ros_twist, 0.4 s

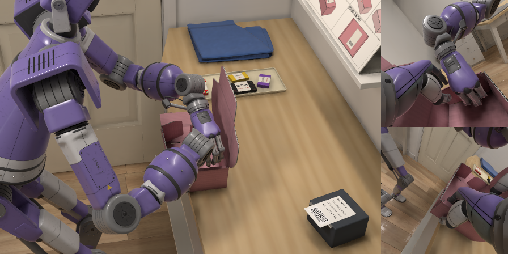R 380 -114 771, 0 -14 -99, -2 99 -14, 4, tips 15 37 124, 21 56 125, 5 56 124, -13 56 122. L 445 -95 847, 9 -33 -94, -17 93 -34, 26, tips 15 -27 125, 21 -68 126, 4 -67 125, -13 -68 121. Base. Camera 143 -1427 2023, 15 78 -61, 98 -18 0

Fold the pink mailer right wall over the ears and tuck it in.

right_twist: {linear: {x: 0.000, y: 0.000, z: 0.000}, angular: {x: 0.00, y: 0.00, z: 0.00}}
right_gripper: {position: 0.000}
right_thumb: {thumb_x: 0.000, thumb_y: 0.000, thumb_z: 0.000}
right_index: {index_x: 0.000, index_y: 0.000, index_z: 0.000}
right_middle: {middle_x: 0.000, middle_y: 0.000, middle_z: 0.000}
right_ring: {ring_x: 0.000, ring_y: 0.000, ring_z: 0.000}
left_twist: {linear: {x: 0.000, y: 0.001, z: -0.012}, angular: {x: 0.00, y: 0.00, z: 0.00}}
left_gripper: {position: 0.026}
left_thumb: {thumb_x: 0.000, thumb_y: 0.000, thumb_z: 0.000}
left_index: {index_x: 0.000, index_y: 0.000, index_z: 0.000}
left_middle: {middle_x: 0.000, middle_y: 0.000, middle_z: 0.000}
left_ring: {ring_x: 0.000, ring_y: 0.000, ring_z: 0.000}
cmd_vel: {linear: {x: 0.000, y: 0.000}, angular: {z: 0.000}}
